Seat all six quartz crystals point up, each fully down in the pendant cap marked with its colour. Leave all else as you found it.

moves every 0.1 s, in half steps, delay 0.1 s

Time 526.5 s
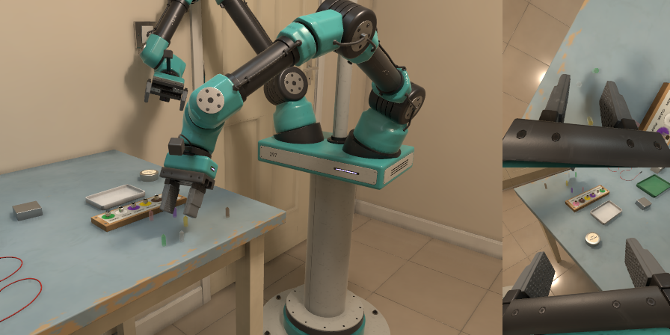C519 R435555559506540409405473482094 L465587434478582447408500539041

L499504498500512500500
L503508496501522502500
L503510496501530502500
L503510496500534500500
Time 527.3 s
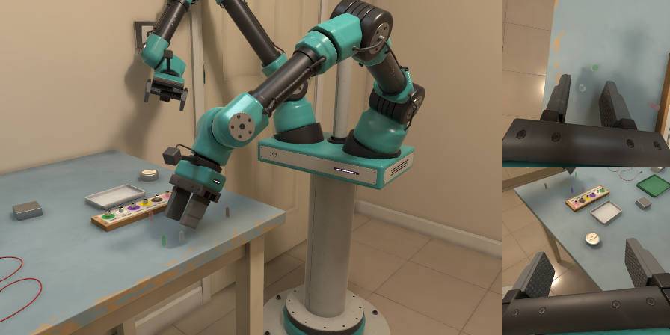C519 R435555559506540409405473482094 L466591433460582460430500571036

L504532498500522500500
L502532499500510500500
L500520500
L500506500
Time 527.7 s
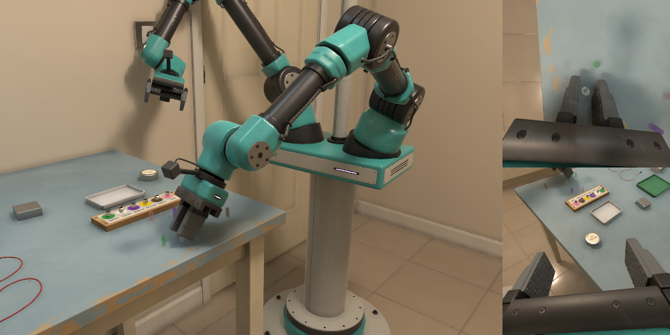C519 R435555559506540409405473482094 L466598432455582466440500580019

hold
L500500500500500500481
hold
hold
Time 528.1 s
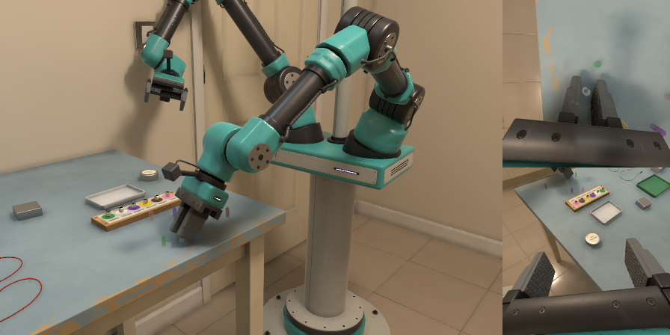C519 R435555559506540409405473482094 L466598432454582466440500580013

hold
hold
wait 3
L496472502497498499500
L487446509496496497500
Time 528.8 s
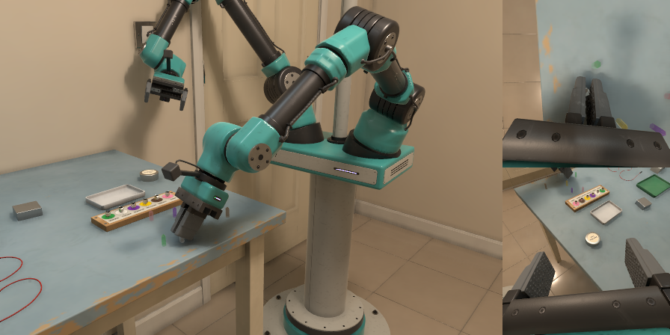C519 R435555559506540409405473482094 L466598432454582466440500580007

L464438526495494496500
L439452543494490494500
L422470554494488494500
L418488558494490494500
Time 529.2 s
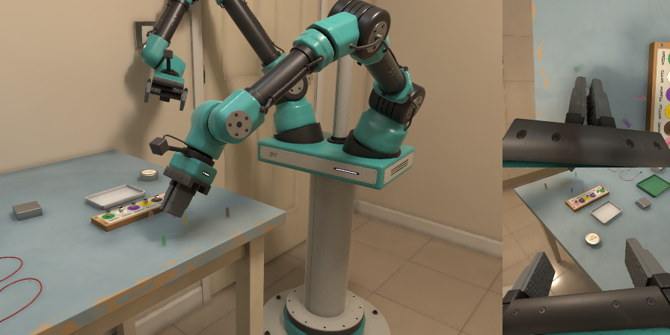C519 R435555559506540409405473482094 L456586439459582460436505576007

L415498562493490495500
L417500561492490493500
L418508558493490492500
L426516552494490494500
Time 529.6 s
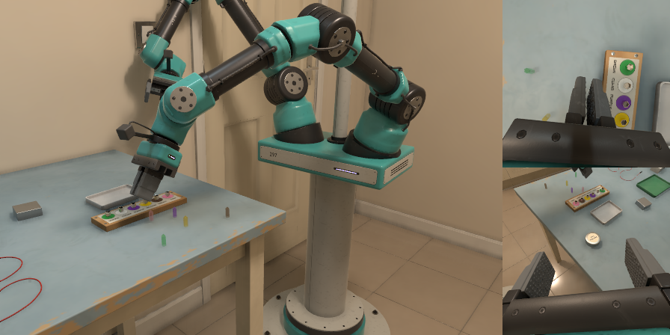C519 R435555559506540409405473482094 L441585451465582454431511572007

L448526538496492497500
L472530520497494499500
L490520508497498499500
hold
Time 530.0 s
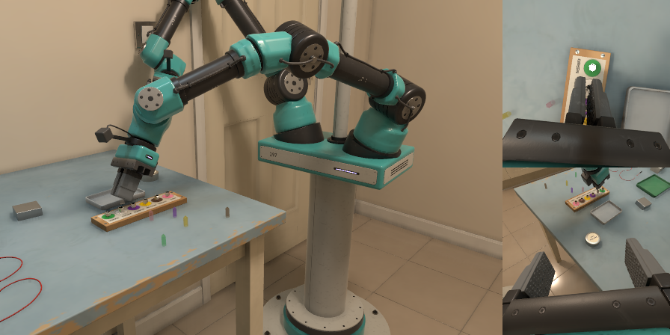C519 R435555559506540409405473482094 L429590459470581450427515567007

hold
L500502500
hold
hold
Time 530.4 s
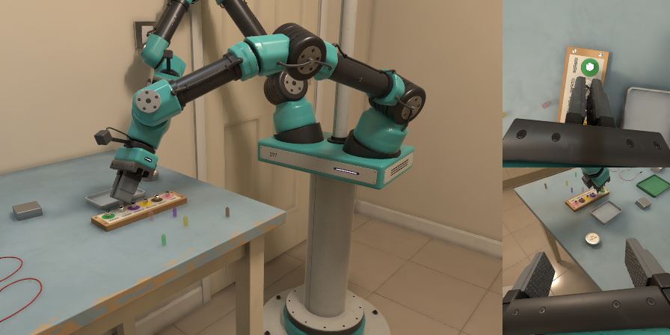C519 R435555559506540409405473482094 L429591459471581449427516567007

hold
L499500498
L498502496
L499504498
L498504501
L498504501
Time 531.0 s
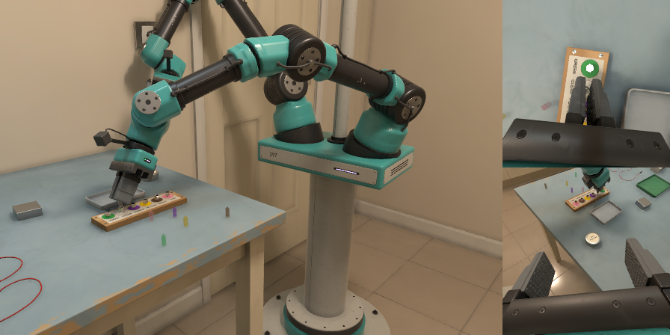C519 R435555559506540409405473482094 L429591459471581449427516567007

L496504502
hold
L498504501505500504500
L500504500512500514500
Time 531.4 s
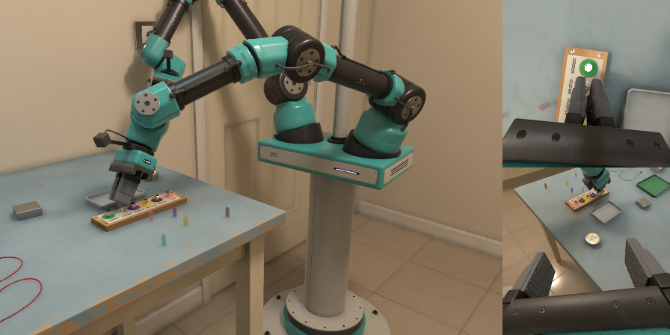C519 R435555559506540409405473482094 L428592459471581449427516567007

L502506499514500517500
L502508499512500514500
L502506499509500509500
hold
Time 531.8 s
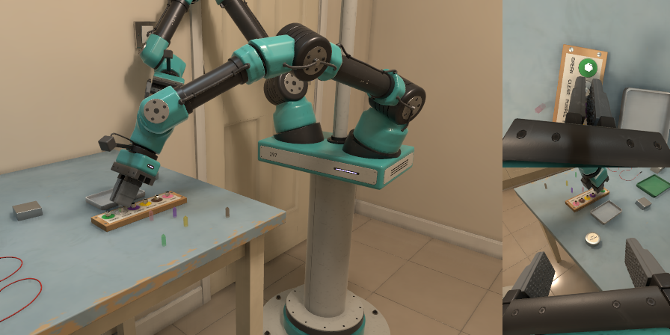C519 R435555559506540409405473482094 L428593459463582456426502568007

hold
L500500500500500500510
L500500500500500500509
hold
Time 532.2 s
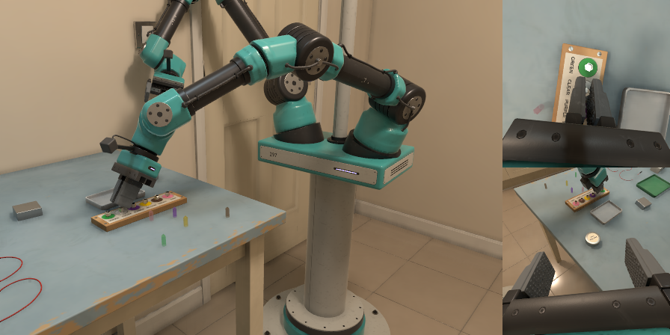C519 R435555559506540409405473482094 L429593459461582458426500568009

hold
L500496500
L499474498
L505452493500500500511
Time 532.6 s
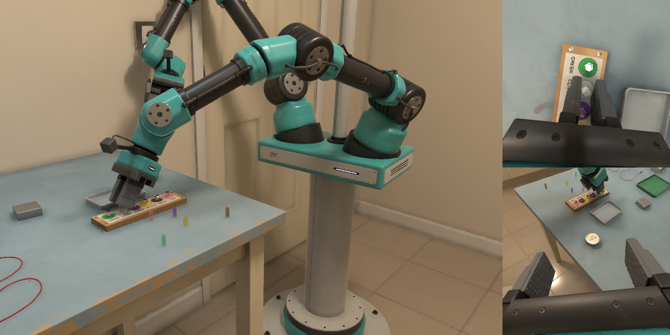C519 R435555559506540409405473482094 L429593459461582458426500568016

L528454471
L552470444
L564484429
L567494427
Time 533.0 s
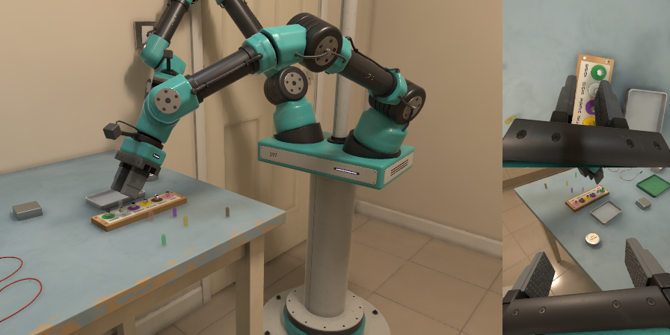C519 R435555559506540409405473482094 L434585453461582458426500568027

L569500426
L567502427
L565510431
L556518440
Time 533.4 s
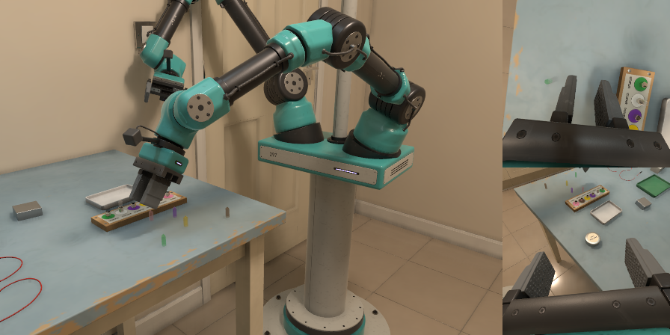C519 R435555559506540409405473482094 L449584436461582458426500568027

L536528462
L516534484
L504524498
hold
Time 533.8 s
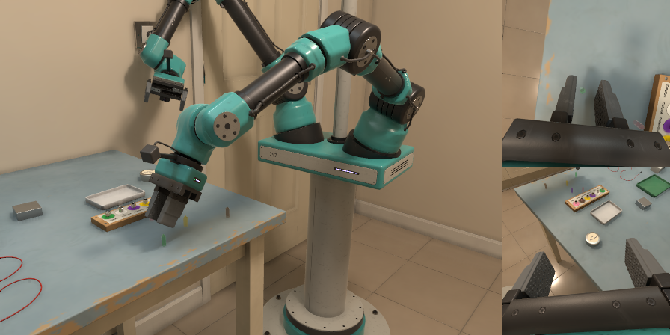C519 R435555559506540409405473482094 L457589428461582458426500568027

hold
hold
L499514498500500500492
L499528498
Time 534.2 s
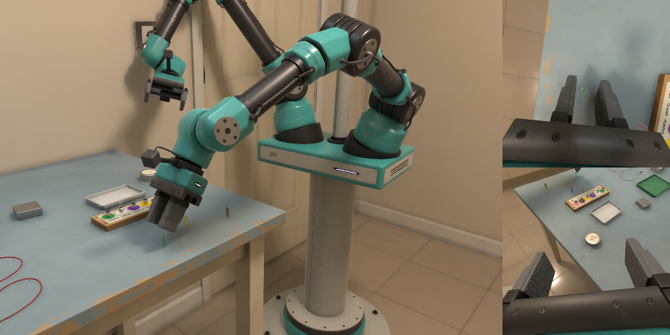C519 R435555559506540409405473482094 L457591427461582458426500568027

L500532500
L501524502
L500514500
hold
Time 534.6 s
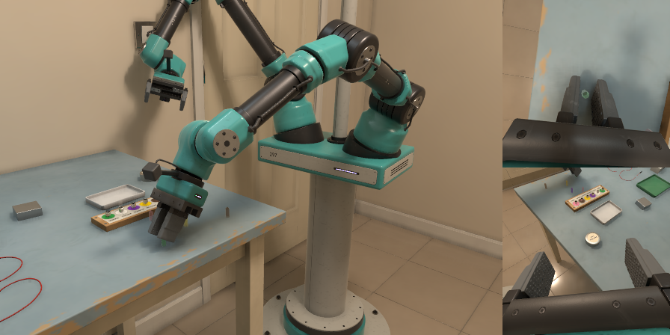C519 R435555559506540409405473482094 L457597427461582458426500568019

hold
L500500500500500500481
hold
hold
hold
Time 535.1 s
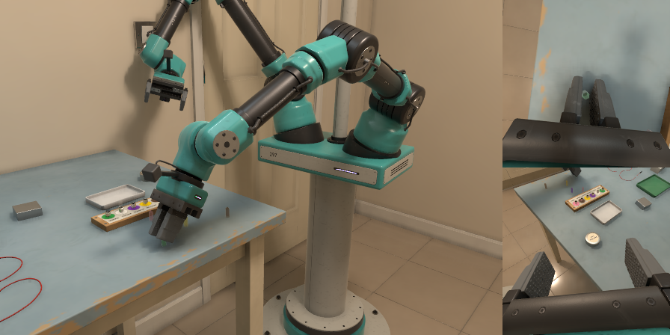C519 R435555559506540409405473482094 L457597427461582458426500568008

hold
hold
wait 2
L496474502499498498500
L489450508498494496500
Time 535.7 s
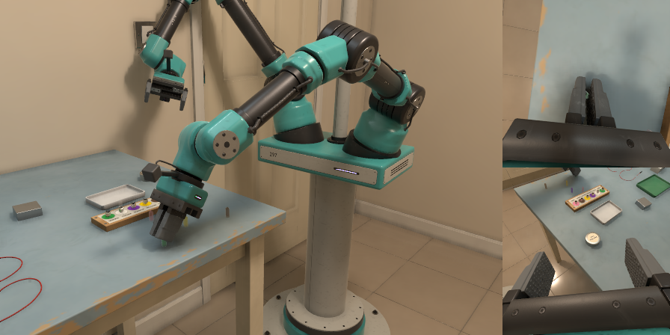C519 R435555559506540409405473482094 L457596427462582458426500567007

L466444525497490495500
L444454540496488493500
L429472550493486492500
L422488554493486492500
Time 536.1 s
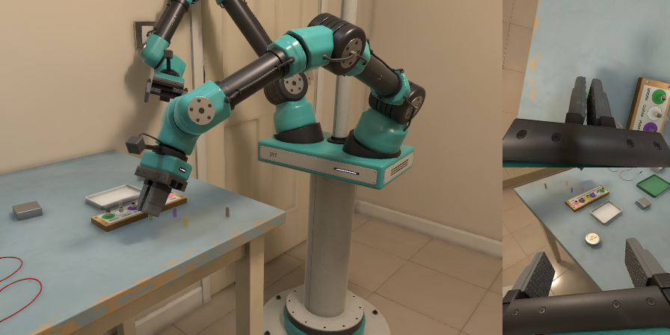C519 R435555559506540409405473482094 L449585434468582453422505562007

L419496556494486494500
L422500554494486494500
L425508555493486492500
L431514549494488494500
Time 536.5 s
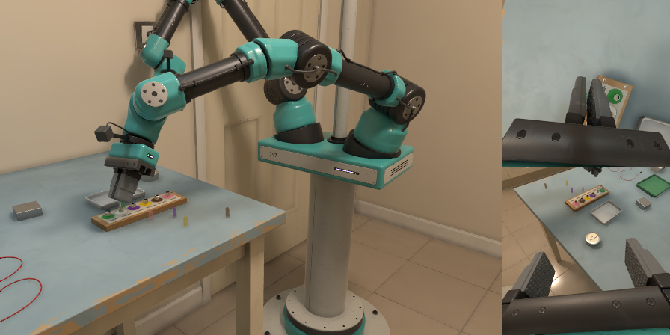C519 R435555559506540409405473482094 L431585446478582447416511553007

L452522533497492495500
L474526519498494496500
L490518508
hold
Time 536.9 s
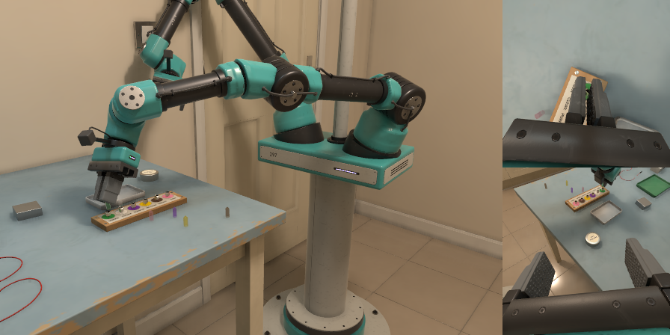C519 R435555559506540409405473482094 L423589452484581444413515547007

hold
L500502500
L502506499
L501510497
L499508498
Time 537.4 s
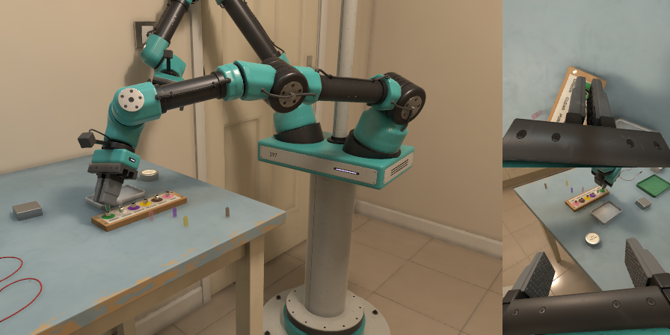C519 R435555559506540409405473482094 L423590452484581444413515547007

L498504501
L496506502
L496506502
L498508501505500509500
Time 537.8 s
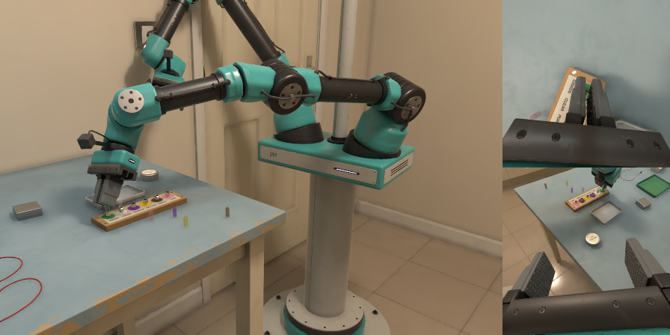C519 R435555559506540409405473482094 L422591452484581444413516547007

L502506499511500519500
L504508498511500519500
L504508498508500514500
R500500500 L502504499505500509500
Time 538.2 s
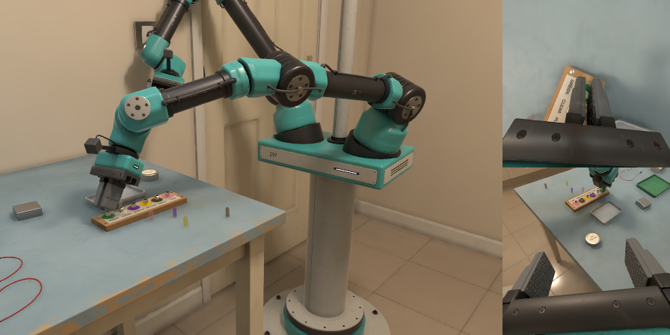C519 R435555559506540409405473482094 L423592452475582448412503548007

hold
hold
L500500500
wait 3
L500500500500500500510
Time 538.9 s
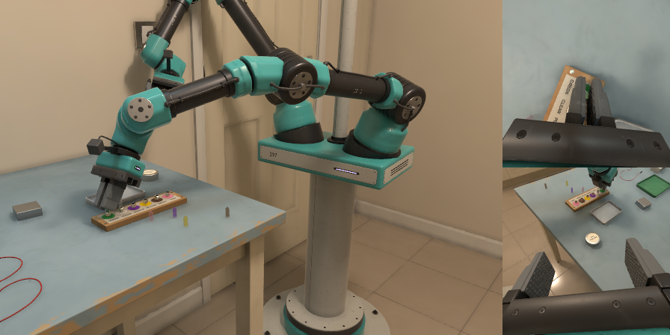C519 R435555559506540409405473482094 L423592452472582450412500548007

L500500500500500500509
hold
hold
hold
L503480501
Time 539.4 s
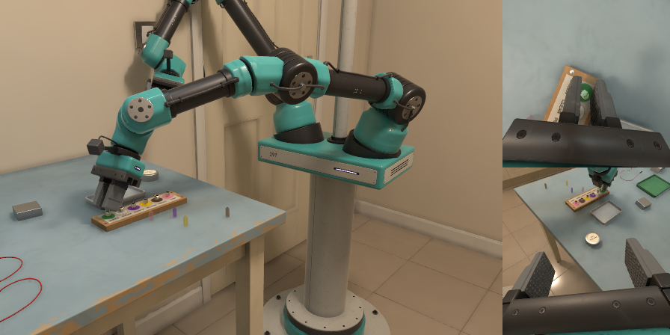C519 R435555559506540409405473482094 L423592452472582450412500548016

L507456501500504500511
L528454505500508500500
L555474513500512500500
L573486517500516500500
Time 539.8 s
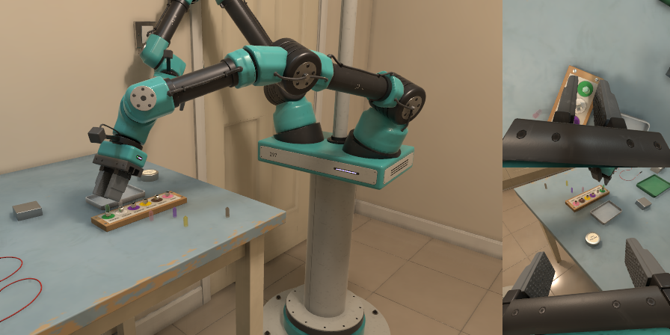C519 R435555559506540409405473482094 L425586452471582450414500550027

L588494520502520499500
L601498522502522499500
L602506524502522499500
L589518522502520499500
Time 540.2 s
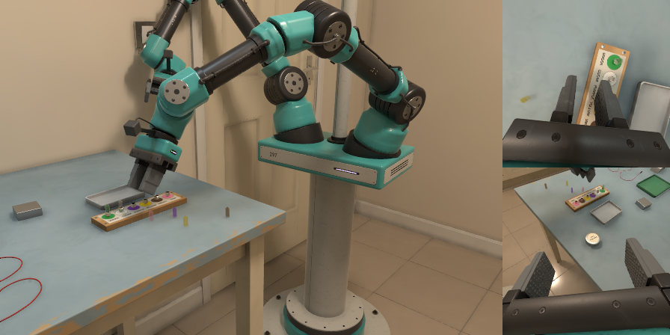C519 R435555559506540409405473482094 L447584457463582456423500563027

L560532513502516499500
L526540506501510497500
L506528503
hold
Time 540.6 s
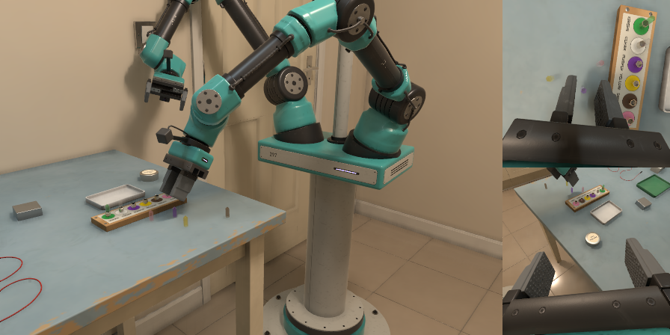C519 R435555559506540409405473482094 L457590460460582460429500571027

hold
L500512500500508500492
L501524502500516500500
L501532502502514499500
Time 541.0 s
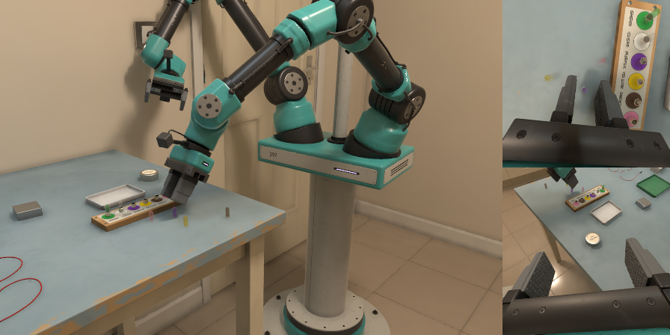C519 R435555559506540409405473482094 L457592460459582461431500573025

L501532502501508502500
L501522502
hold
hold
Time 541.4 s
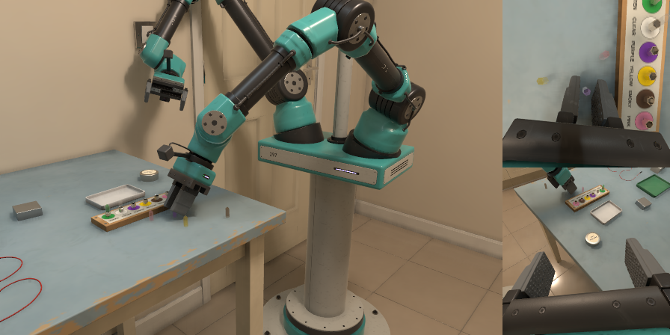C519 R435555559506540409405473482094 L458598460456582464436500577019

L500500500502500499481
hold
hold
hold
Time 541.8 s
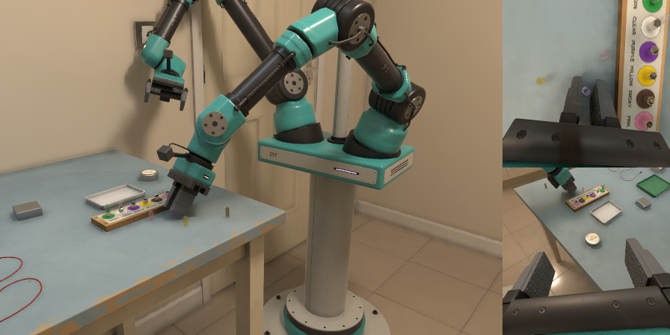C519 R435555559506540409405473482094 L458598460456583465436499577010

hold
hold
hold
hold
L496470500496506497500
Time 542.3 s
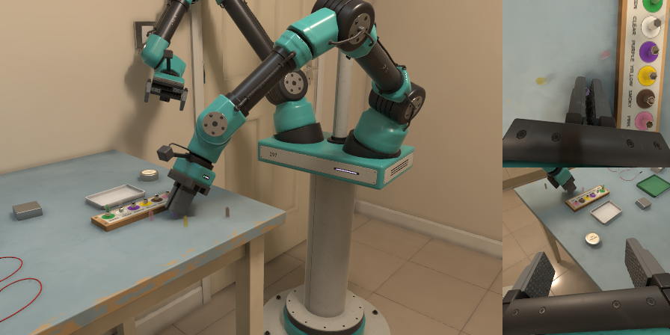C519 R435555559506540409405473482094 L458598460456583465436499577007

L485442501493510495500
L456436508490516494500
L427452512490520494500
L410476515489522492500
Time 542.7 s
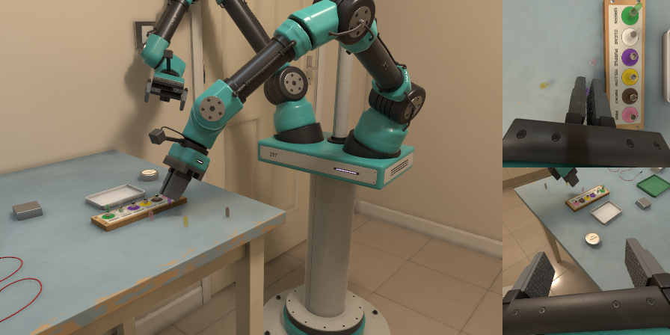C519 R435555559506540409405473482094 L453588461456582464442505582007

L405502518487522493500
L432526512491516496500
L464532506495510498500
L487522500497506499500
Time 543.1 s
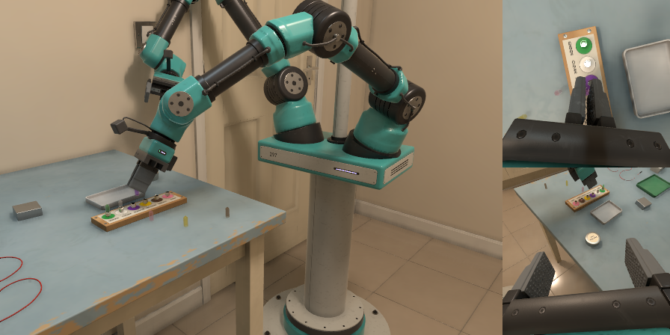C519 R435555559506540409405473482094 L435587465455582464455514588007

L496508502
hold
hold
hold
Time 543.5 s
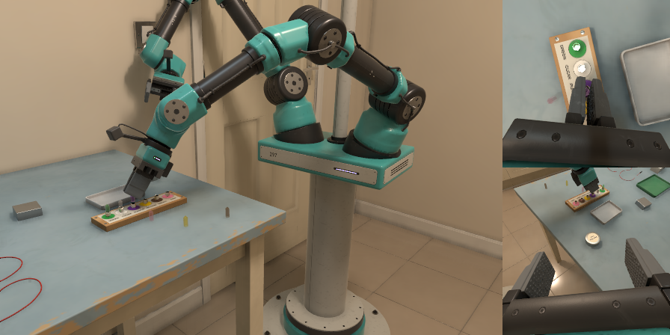C519 R435555559506540409405473482094 L434590465455582464458515589007

L500506500
L499510503
L499508503
L499504503
hold
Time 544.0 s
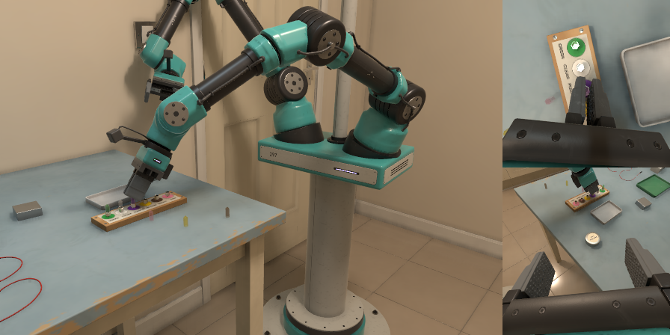C519 R435555559506540409405473482094 L434592465455582464458515589007

L499504503
L498504501509500504500
L500506500519500510500
L502508499521500509500
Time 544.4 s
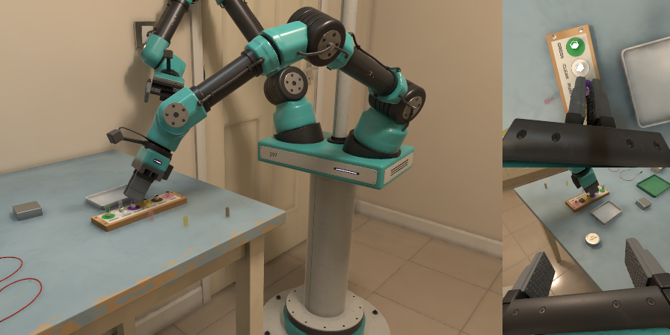C519 R435555559506540409405473482094 L434592465454582466457513590007

R500500500 L501506497515500507500
L499506498507500505500
L500502500
hold
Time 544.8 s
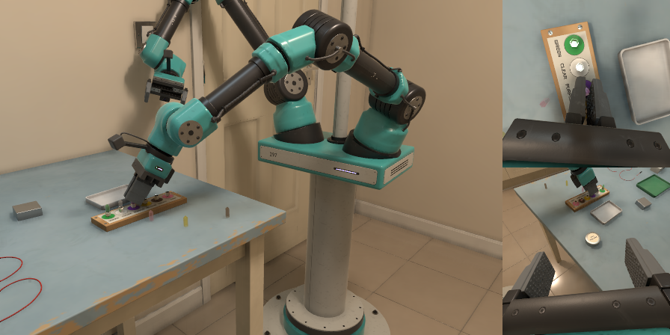C519 R435555559506540409405473482094 L434593465449583476457500590007

R500500500
L500502500500500500510
L500502500500500500509
hold
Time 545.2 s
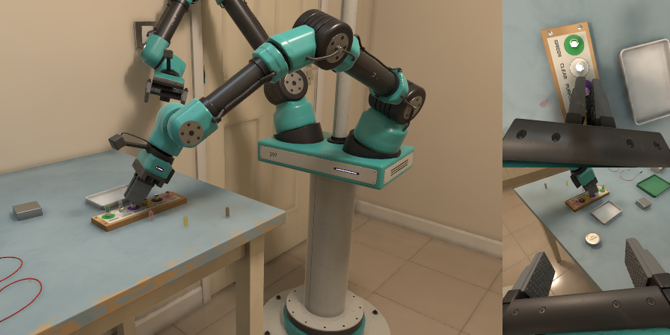C519 R435555559506540409405473482094 L434593465449583476457500590008

hold
L500496500
L502480499500496500500
L505462497500492500511
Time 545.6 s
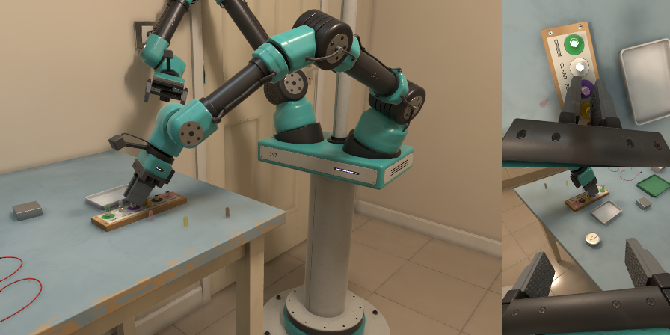C519 R435555559506540409405473482094 L434593465449583476457500590016

L518460490500482500500
L535474481500472500500
L544486476500468500500
L547492474500466500500
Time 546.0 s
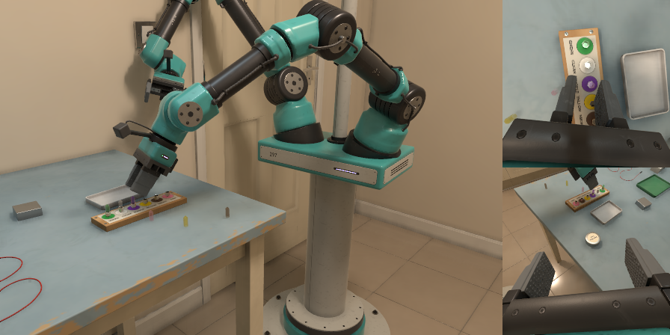C519 R435555559506540409405473482094 L439586462453582468443500582027

L549496473500464500500
L550500475501464497500
L550500475501464497500
L550500475500466500500
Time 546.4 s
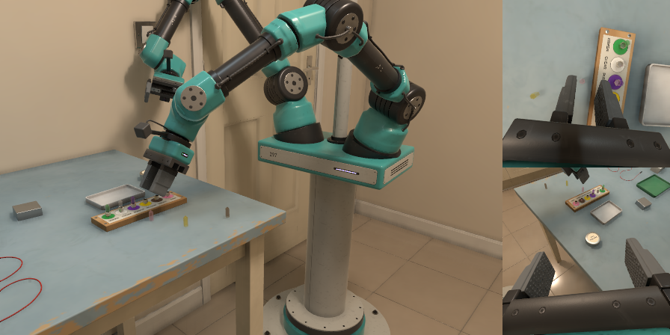C519 R435555559506540409405473482094 L448585457462583458426500567027

L551504477500466500500
L553506476499464498500
L548510479499466498500
L541516480501468497500
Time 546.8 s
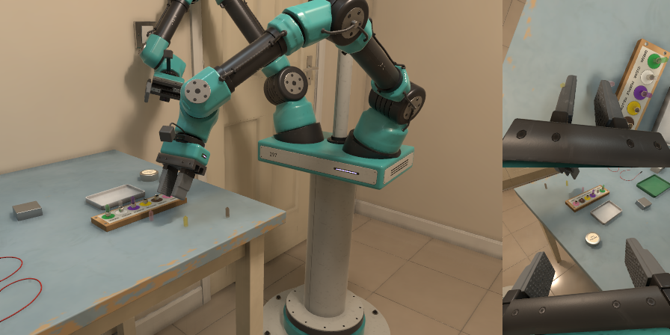C519 R435555559506540409405473482094 L459586452474582450411499546027

L527524487501476497500
L513526495500486500500
L504516498500494500500
hold
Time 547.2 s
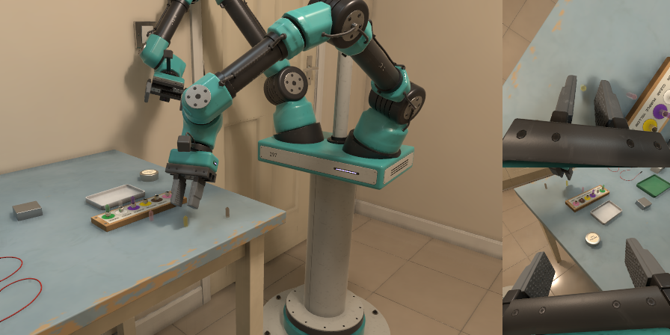C519 R435555559506540409405473482094 L466590449483583446404500529027

hold
hold
L499516503500500500492
L501532502
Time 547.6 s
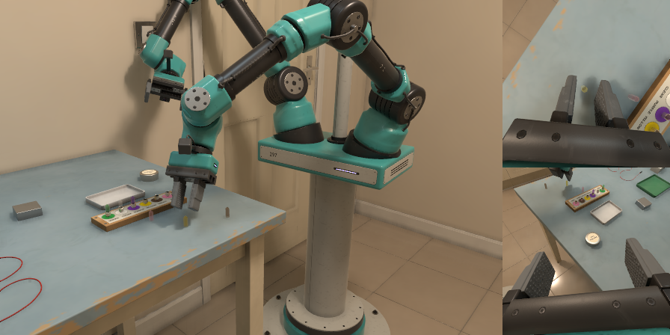C519 R435555559506540409405473482094 L466592449484583446404500528025

L500534500
L500522500
L500512500
hold
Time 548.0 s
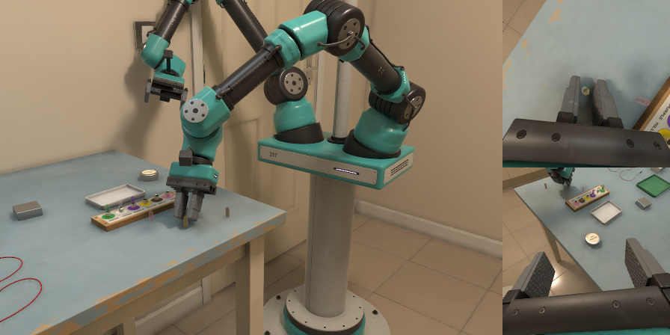C519 R435555559506540409405473482094 L466597449484583446404500528019

hold
L500500500500502500481
hold
L500500500500500500500
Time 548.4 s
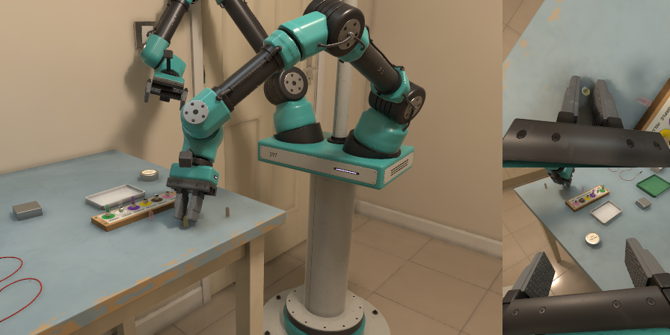C519 R435555559506540409405473482094 L466597449483583447404500529014

hold
hold
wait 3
L497474504499498498500
L489448508499498494500
